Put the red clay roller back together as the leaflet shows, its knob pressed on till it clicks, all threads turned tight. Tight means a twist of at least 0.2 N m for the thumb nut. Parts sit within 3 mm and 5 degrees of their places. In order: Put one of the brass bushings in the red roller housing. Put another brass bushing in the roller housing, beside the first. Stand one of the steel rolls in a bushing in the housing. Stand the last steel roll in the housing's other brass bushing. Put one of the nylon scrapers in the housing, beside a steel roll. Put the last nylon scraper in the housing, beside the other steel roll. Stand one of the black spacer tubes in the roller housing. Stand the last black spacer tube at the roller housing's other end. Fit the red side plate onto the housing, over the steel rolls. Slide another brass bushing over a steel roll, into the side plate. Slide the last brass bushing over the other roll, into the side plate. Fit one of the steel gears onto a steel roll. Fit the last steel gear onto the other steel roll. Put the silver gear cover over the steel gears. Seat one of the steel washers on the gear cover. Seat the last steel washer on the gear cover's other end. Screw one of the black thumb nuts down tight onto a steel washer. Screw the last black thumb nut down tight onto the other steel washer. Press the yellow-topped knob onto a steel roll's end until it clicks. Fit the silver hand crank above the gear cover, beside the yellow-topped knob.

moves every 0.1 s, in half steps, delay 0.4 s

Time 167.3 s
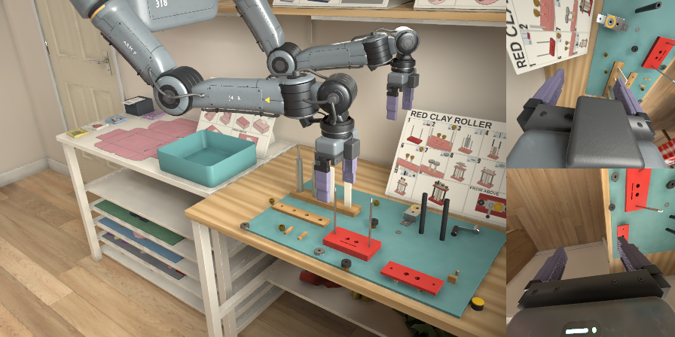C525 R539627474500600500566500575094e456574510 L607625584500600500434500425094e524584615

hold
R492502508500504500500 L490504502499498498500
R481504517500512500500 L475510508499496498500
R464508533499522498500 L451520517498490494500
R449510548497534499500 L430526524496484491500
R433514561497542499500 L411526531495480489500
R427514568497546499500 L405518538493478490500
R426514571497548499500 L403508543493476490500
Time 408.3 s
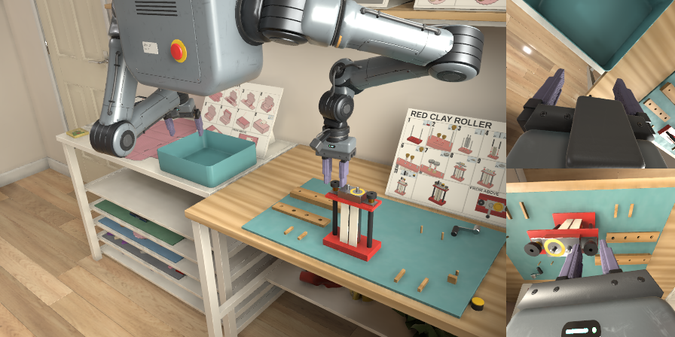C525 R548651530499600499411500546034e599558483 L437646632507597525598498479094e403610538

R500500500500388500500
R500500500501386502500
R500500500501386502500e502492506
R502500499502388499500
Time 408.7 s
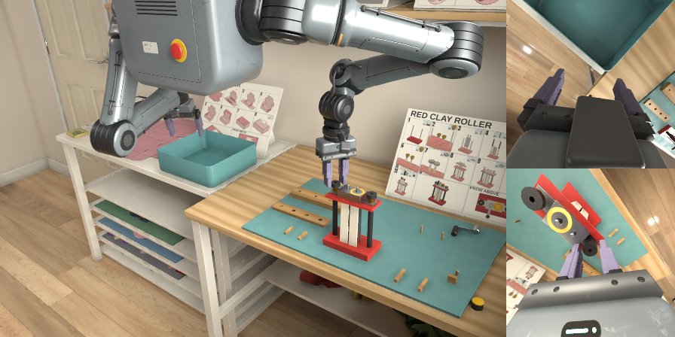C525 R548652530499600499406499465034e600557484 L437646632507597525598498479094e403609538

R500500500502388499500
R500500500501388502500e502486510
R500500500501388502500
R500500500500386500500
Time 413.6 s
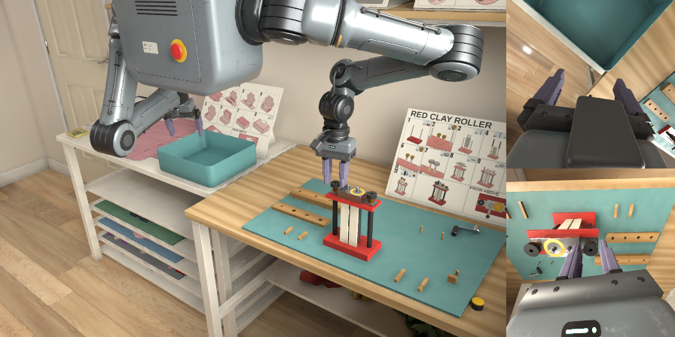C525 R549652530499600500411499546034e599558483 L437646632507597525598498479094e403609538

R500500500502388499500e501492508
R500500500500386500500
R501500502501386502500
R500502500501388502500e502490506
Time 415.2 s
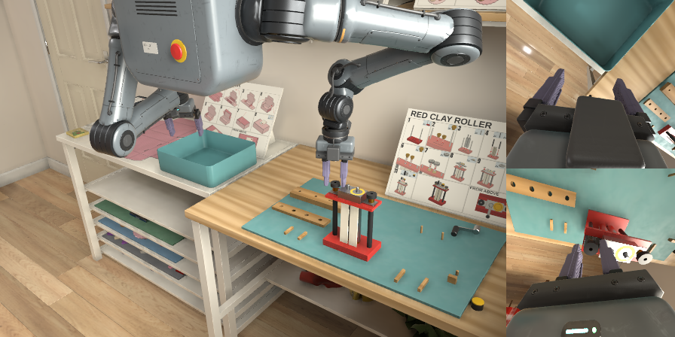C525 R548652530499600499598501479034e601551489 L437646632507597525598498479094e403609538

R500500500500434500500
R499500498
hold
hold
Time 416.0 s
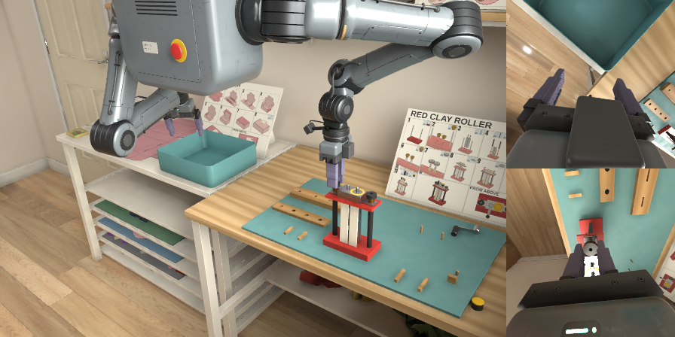C525 R549652530500600499559501581025e602548491 L437646632507597525598498479094e403609538

R497500499500594500500
R499500498500612500500e499506492
R500500500500614500500
R500500500498614501500
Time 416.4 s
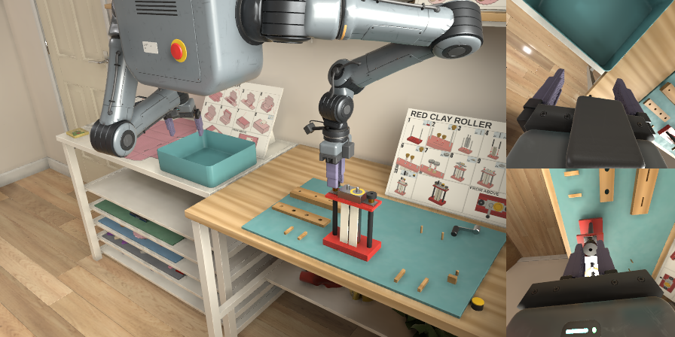C525 R549652530500600499559501581025e602548491 L437646632507597525598498479094e403609538

R500500500498614501500
R500500500499614498500e498508496
R500500500499612498500
R500500500499612498500
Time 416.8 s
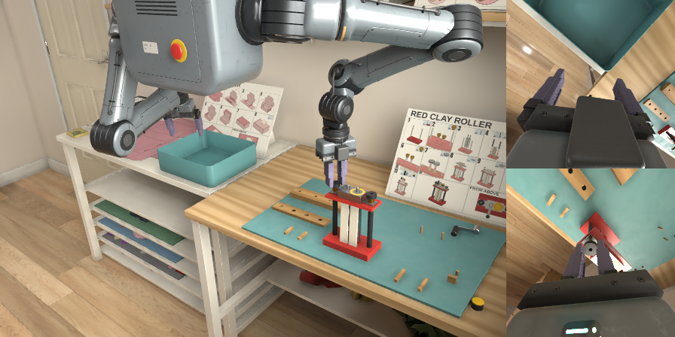C525 R549652530500600500599500516025e601550489 L437646632507597525598498479094e403609538

R500500500499612498500
R502500499497614499500e499506498
R502500499498614501500
R502500499497614499500
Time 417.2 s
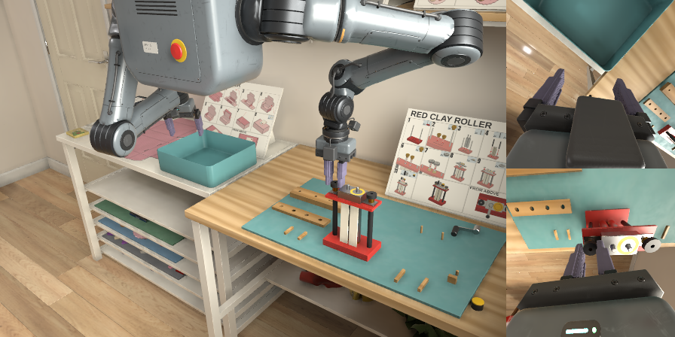C525 R548652530499600500577500436024e601552487 L437646632507597525598498479094e403609538

R502500499497612499500e499506498
R501500497497612499500
R501500497497612499500
R501500497498614501500
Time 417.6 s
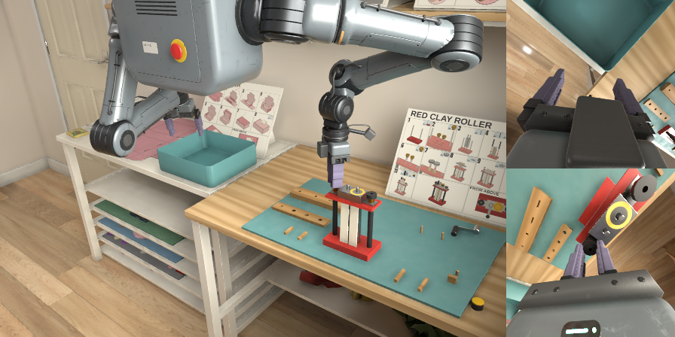C525 R548652530499600500502500400024e600554485 L437646632507597525598498479094e403609538

R501500497498614501500e498502496
R501500497497612499500
R501500497497612499510
R498500496498614501500
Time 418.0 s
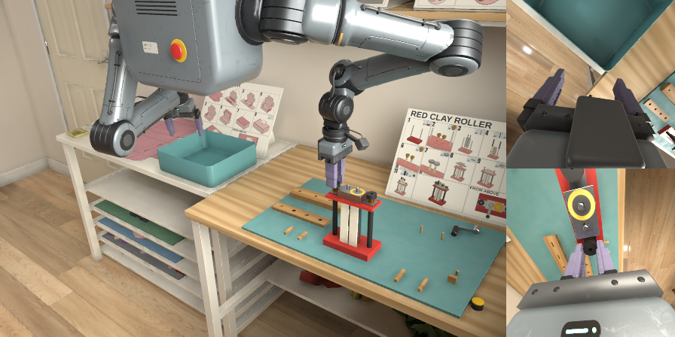C525 R548652530499600500426499433024e600556484 L437646632507597525598498479094e403609538

R498498496498606501500
R499498498497564499500e503502501
R500500500500514500500
R501500502500456500500
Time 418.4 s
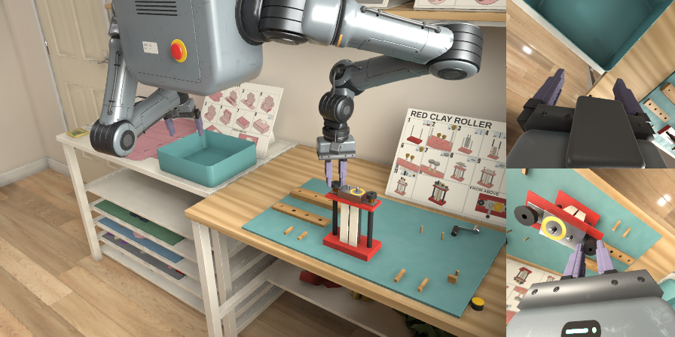C525 R549652530499600500401499512024e599558483 L437646632507597525598498479094e403609538

R499500498500410500500e503492507
R500500500501392502500
R500500500501388502500
R500500500502386499500e503490507
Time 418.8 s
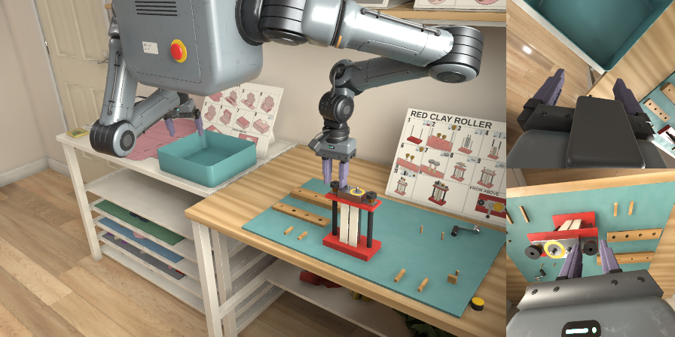C525 R549652530499600500418499557034e599559482 L437646632507597525598498479094e403610538

R500500500502386499500
R501500502500386500500
R500500500501388502500
R500500500501388502500e503488507
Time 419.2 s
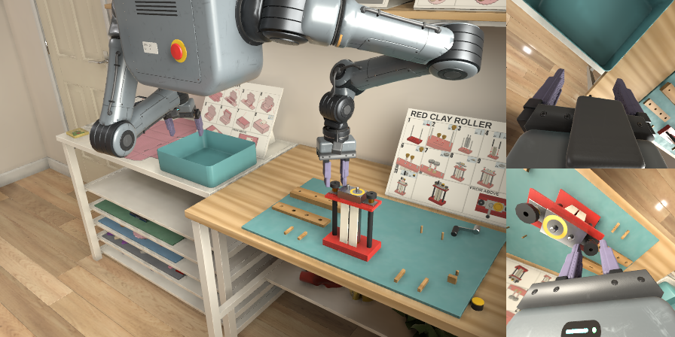C525 R549652530499600499401499486034e599557483 L437646632507597525598498479094e403609538

R500500500500388500500
R501500502502386499500
R500500500503386501500
R499500498501388502500e502490506
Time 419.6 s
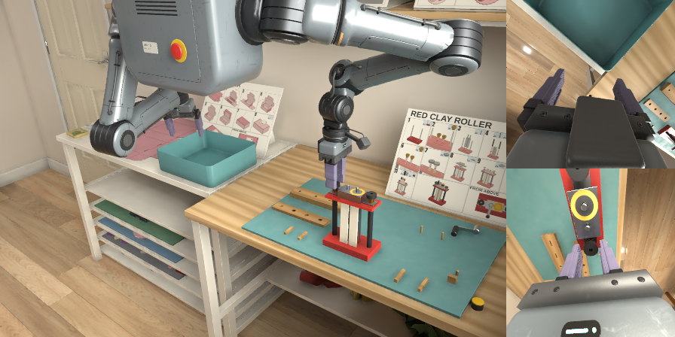C525 R548652530499600499446499416034e600556485 L437646632507597525598498479094e403609538

R500500500500388500500
R500500500500388500500
R499500498501386502500e503486507
R500500500501386502500
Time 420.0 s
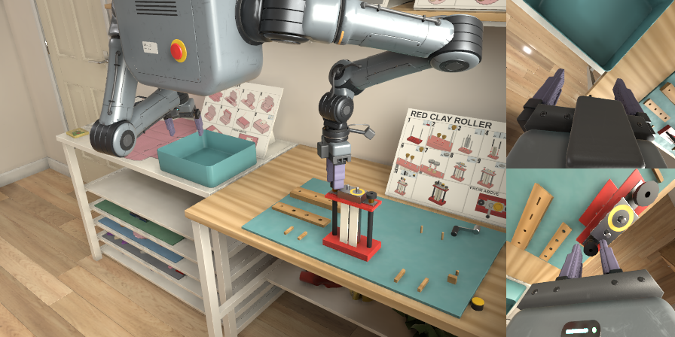C525 R549652530499600500529500404034e600554486 L437646632507597525598498479094e403609538

R501500502503388501500
R500500500503388501500
R500500500500388500500
R500500500500388500500e504486514
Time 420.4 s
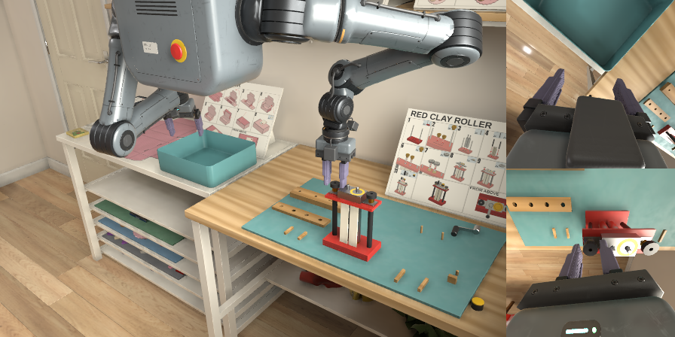C525 R548652530499600499591500459034e601551488 L437646632507597525598498479094e403609538

R500500500501394502466
R500500500500434500500
R500500500500478500500
hold
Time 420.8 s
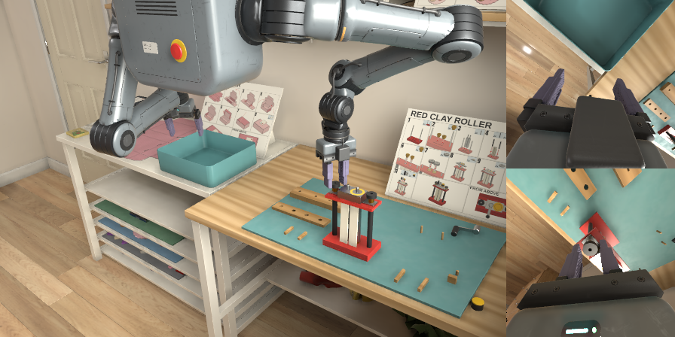C525 R549652530500600499591501542034e601550490 L437646632507597525598498479094e403609538

R500500500500500500500
hold
hold
hold
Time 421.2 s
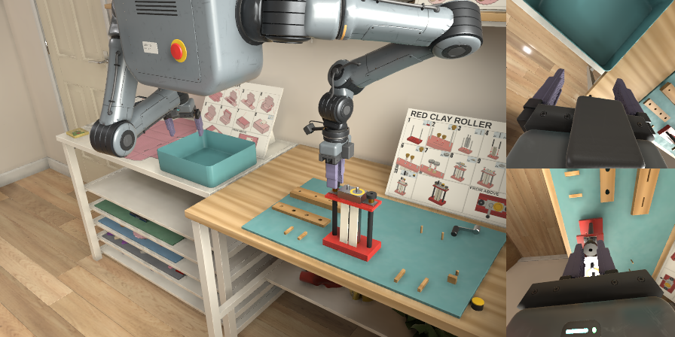C525 R548652530499600499559501581025e602548491 L437646632507597525598498479094e403609538

R500500500500548500500
R500500500500596500500
R500500500500612500500e497508493
R500500500499612498500
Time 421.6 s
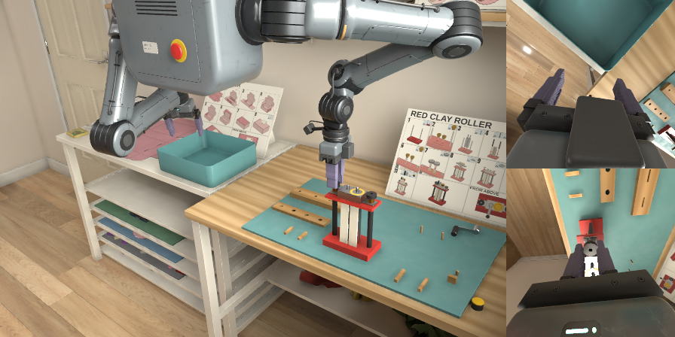C525 R548652530499600499559501581025e601548491 L437646632507597525598498479094e403609538

R500500500499612498500
R500500500500614500500
R500500500500614500500e499504494
R500500500497612499500
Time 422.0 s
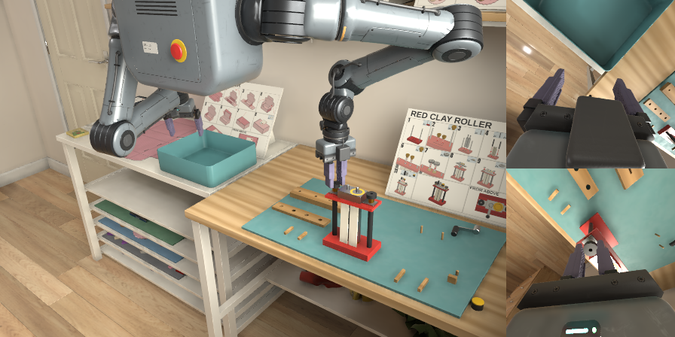C525 R548652530499600500596501526025e601550489 L437646632507597525598498479094e403609538

R502500499497612499500
R502500499499612498500
R500500500499614498500
R500500500500614500500e498506494
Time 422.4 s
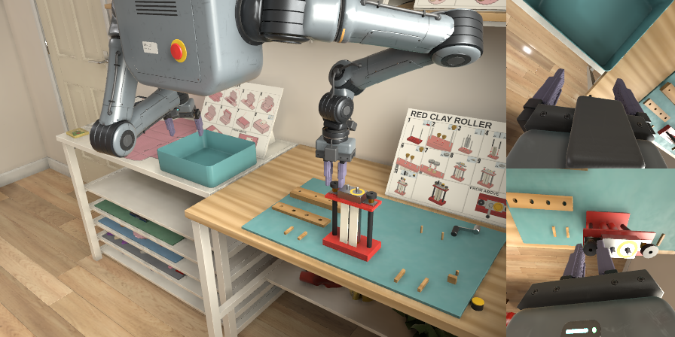C525 R548652530499600500583501444025e601552488 L437646632507597525598498479094e403609538

R500500500498614501500
R500500500498612501500
R500500500499612498500
R500500500499612498500e498506496
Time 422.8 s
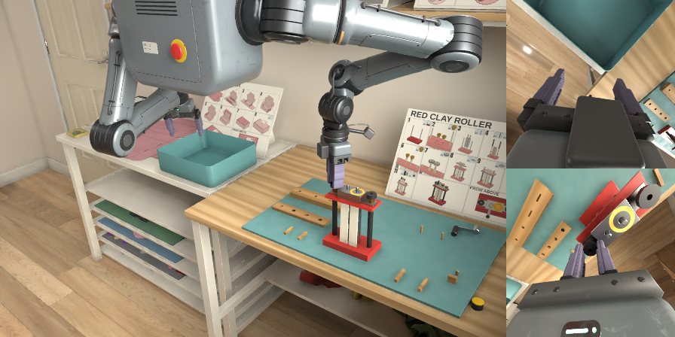C525 R548652530499600500512500401025e600554486 L437646632507597525598498479094e403609538

R500500500498612501500
R500500500498614501500
R500500500498614501500e498506496
R500500500500612500510
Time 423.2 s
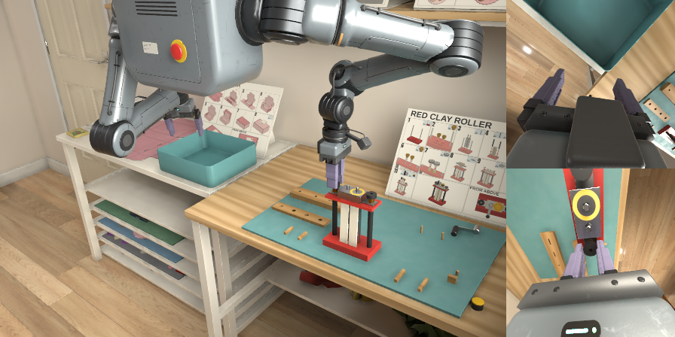C525 R548652530500600500433499426024e600556484 L437646632507597525598498479094e403610539

R500500500499612498500
R500500500499606498500
R500500500500566500500
R502500499500516500500
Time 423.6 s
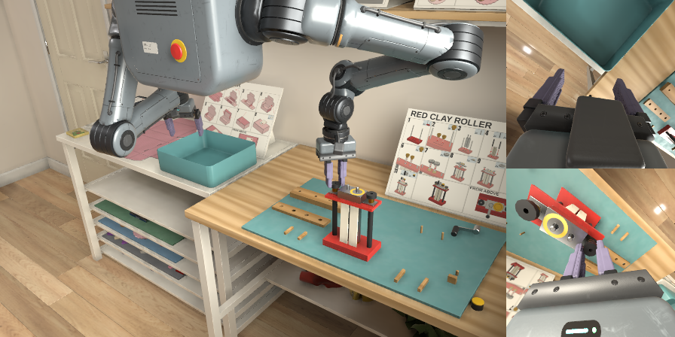C525 R548652530499600499400499502024e599557483 L437646632507597525598498479094e403609538

R502500499500456500500e502490506
R501500502501410502500
R500500500501392502500
R499500498500388500500
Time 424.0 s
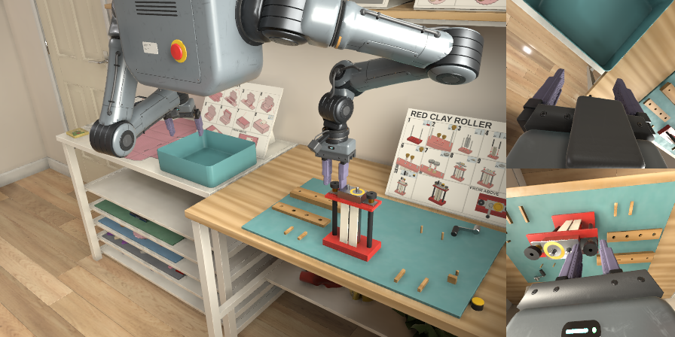C525 R548652530499600500419500559034e599559482 L437646632507597525598498479094e403610539

R500500500500388500500e505490511
R500500500500388500500
R500500500503390501500
R498500501501388502500
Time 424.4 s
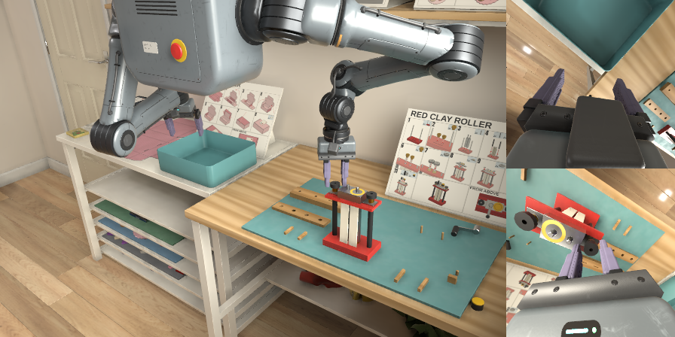C525 R549652530499600500400499497034e599558483 L437646632507597525598498479094e403609538

R500500500500388500500e503492512
R501500502502390499500
R500500500503390501500e502488506
R500500500501388502500
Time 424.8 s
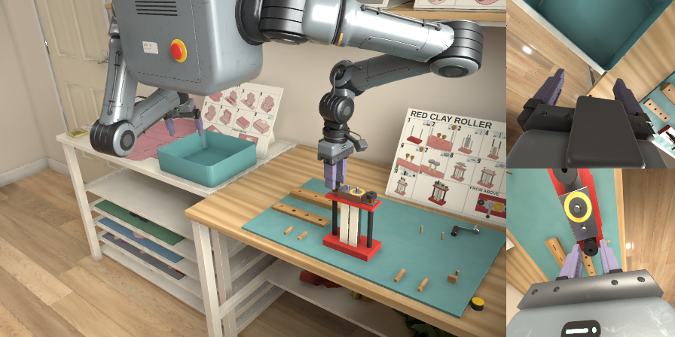C525 R548653530499600500436499423034e600556484 L437646632507597525598498479094e403609538

R500500500500388500500
R500500500500390500500
R500500500501388502500e503488507
R502500499503388501500
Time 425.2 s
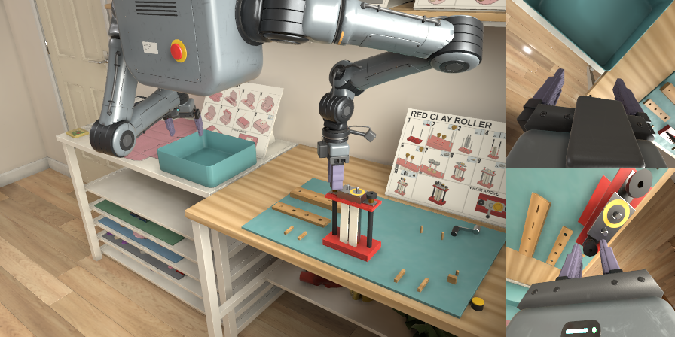C525 R548653530499600499515500401034e600554486 L437646632507597525598498479094e403609539

R500500500503388501500
R500500500500388500500e505488511
R500500500500390500500
R500500500501390502500
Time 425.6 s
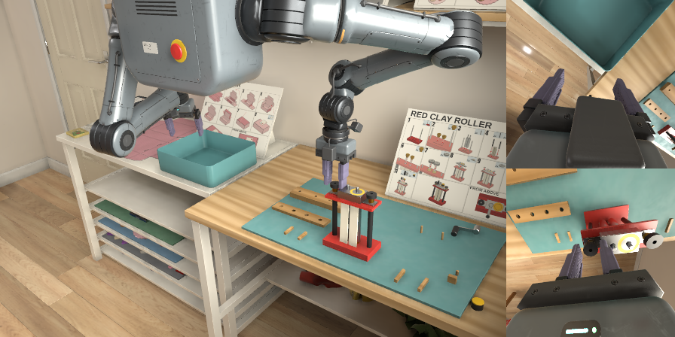C525 R549653530499600499584500446034e601552488 L437646632507597525598498479094e403609539

R499500498501388502500e501488508
R500500500503388501500
R501500502503388501500
R499500498500390500500
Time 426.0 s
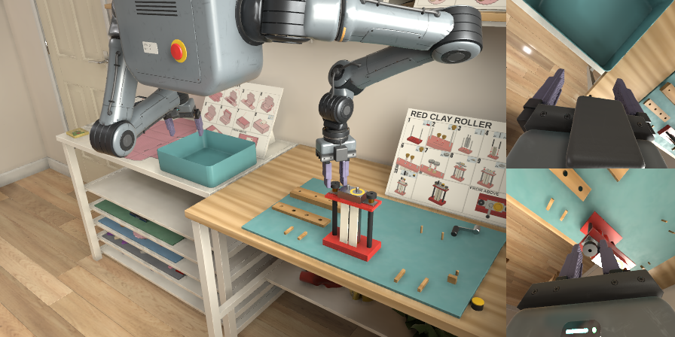C525 R549653530499600499596501527034e601550490 L437646632507597525598498479094e403610539

R500500500500390500500e501486517
R499500503500396500466
R500500500500434500500
hold
